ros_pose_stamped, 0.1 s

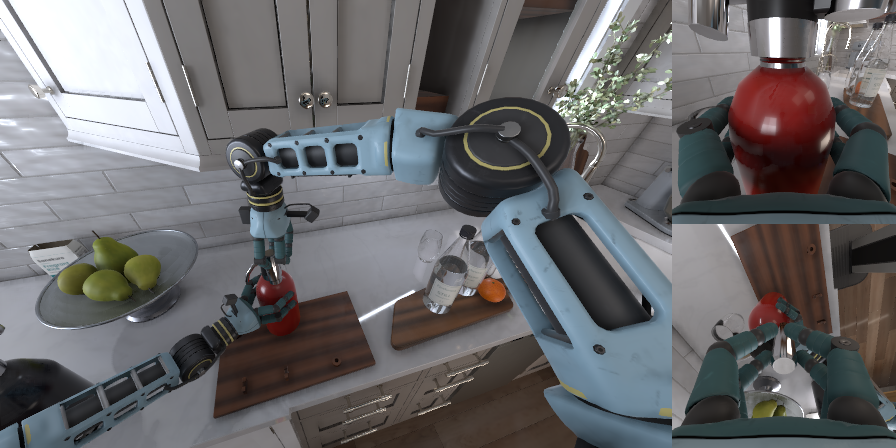R 500 6 322, 0 0 -100, -96 28 0, 5, tips 18 -13 128, 19 8 126, -19 20 130, -19 -20 130. L 546 31 163, 57 -82 0, -82 -57 0, 88, tips 19 50 132, 19 -55 131, -19 -58 131, -19 53 132. Base. Camera 139 -22 663, 77 -21 -60, -26 -97 0
right_pose: {position: {x: 0.4996, y: 0.0064, z: 0.3224}, orientation: {x: -0.599, y: 0.801, z: 0.000, w: 0.002}}
right_gripper: {position: 0.0051}
right_thumb: {thumb_x: 0.0182, thumb_y: -0.0133, thumb_z: 0.1280}
right_index: {index_x: 0.0186, index_y: 0.0080, index_z: 0.1262}
right_middle: {middle_x: -0.0186, middle_y: 0.0203, middle_z: 0.1303}
right_ring: {ring_x: -0.0186, ring_y: -0.0203, ring_z: 0.1302}
left_pose: {position: {x: 0.5455, y: 0.0307, z: 0.1628}, orientation: {x: 0.626, y: -0.325, z: 0.628, w: 0.329}}
left_gripper: {position: 0.0883}
left_thumb: {thumb_x: 0.0185, thumb_y: 0.0500, thumb_z: 0.1316}
left_index: {index_x: 0.0186, index_y: -0.0546, index_z: 0.1315}
left_middle: {middle_x: -0.0186, middle_y: -0.0576, middle_z: 0.1311}
left_ring: {ring_x: -0.0186, ring_y: 0.0530, ring_z: 0.1316}
base: {forward: 0.0000, left: 0.0000, turn_left: 0.000}

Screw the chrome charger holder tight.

right_pose: {position: {x: 0.4893, y: 0.0138, z: 0.3219}, orientation: {x: -0.285, y: 0.959, z: -0.001, w: 0.002}}
right_gripper: {position: 0.0145}
right_thumb: {thumb_x: 0.0182, thumb_y: -0.0153, thumb_z: 0.1290}
right_index: {index_x: 0.0186, index_y: 0.0120, index_z: 0.1272}
right_middle: {middle_x: -0.0186, middle_y: 0.0093, middle_z: 0.1273}
right_ring: {ring_x: -0.0186, ring_y: -0.0093, ring_z: 0.1272}
left_pose: {position: {x: 0.5454, y: 0.0306, z: 0.1626}, orientation: {x: 0.626, y: -0.326, z: 0.628, w: 0.327}}
left_gripper: {position: 0.0736}
left_thumb: {thumb_x: 0.0176, thumb_y: 0.0200, thumb_z: 0.1306}
left_index: {index_x: 0.0206, index_y: -0.0086, index_z: 0.1265}
left_middle: {middle_x: -0.0166, middle_y: -0.0146, middle_z: 0.1301}
left_ring: {ring_x: -0.0166, ring_y: 0.0131, ring_z: 0.1286}
base: {forward: -0.0002, left: 0.0000, turn_left: 0.000}
